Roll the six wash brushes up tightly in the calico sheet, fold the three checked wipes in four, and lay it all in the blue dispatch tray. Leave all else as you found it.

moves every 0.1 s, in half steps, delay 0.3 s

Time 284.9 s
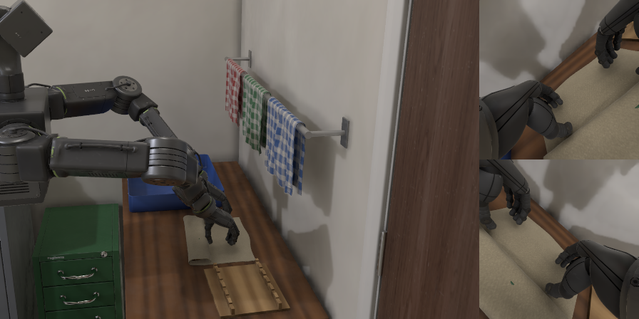C519 R492688614493599511595503532041t513513604i518566606m503567605r490567602l477569592e464603538 L488688648498599487400497492039t513485604i517434605m503433605r489432602l477431592e414604691

R503518499 L503518499
R500516500 L500516500
R500514500t500498500i500502500m500502500r500502500l500502500 L500514500t500502500i500498500m500498500r500499500l500498500
R498510499 L498510499
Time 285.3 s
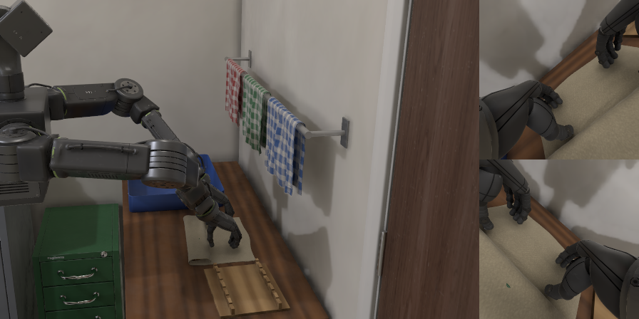C519 R493690614493599511595503532043t513512604i518567605m503567605r490567602l477569592e464605538 L489690648498599487400497492042t513488604i517433605m503433605r489432602l477431592e415605690

R496506498t500497500i500503500m500502500r500503500l500502500 L496506498t500503500i500497500m500497500r500497500l500497500
R495504497m500502500l500502500 L495502497
Rt500498500i500502500m500503501r500502500 L493502497t500502501m500497501r500498500l500498500
R495502497t500497500i500502500m500504501r500503500l500502500 L493502497t500503500i500498500m500496501r500497500l500498500
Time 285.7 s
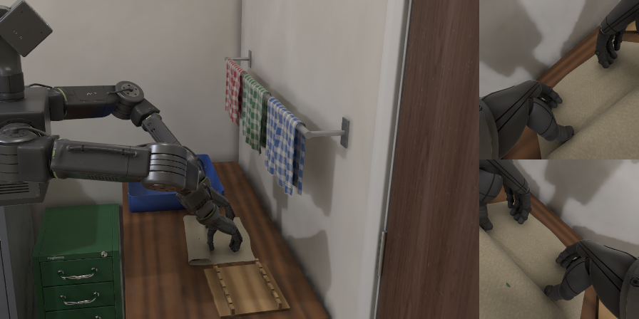C519 R494693614493599511595503532045t513511604i518568605m503568605r490569602l477571592e464607539 L489693648498599487400497492045t513489604i518432605m503432605r489432602l477429592e415607689

R492502498500500500500i500502500m500504501r500502500 L492502498501500498500t500502500m500496501r500498500
R492504498t500496500i500503500m500506501r500503500 L492504498t500503500i500497500m501494501r500497500
R492504498t500498500i500502500r500501500l500501500 L492504498l500499500
R492504498500500500500t500496500i500504500m500508500r500504500l500504499 L492504498t500504500i500496500m501493500r500496500l501498500
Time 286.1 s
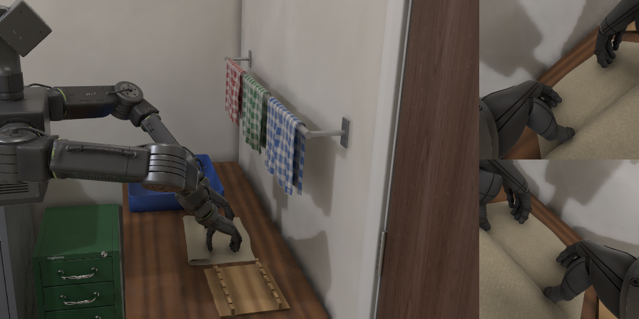C519 R493693614493599511595503532050t513508604i518571605m503570605r490572602l477574592e464607539 L489693648499599487400497492051t513492604i518429605m503429605r489428602l477426592e415607690

R492504498t500497500i500502500r500502500l500502499 L493504497t500502500i500498500r500498500l500498500
R492504498500500500500t500494500i500504500m500509500r500504500l500503499 L493502497t500505500i500496500m500492500r500496500l500496499
R493502497i500502500m500507501r500502500 L493502497i500498500m500494501r500498500l500498499
R493502497t500493500i500504500m500509501r500504500l500505498 L492502498t500506500i500496500m499492501r501496500l500496499
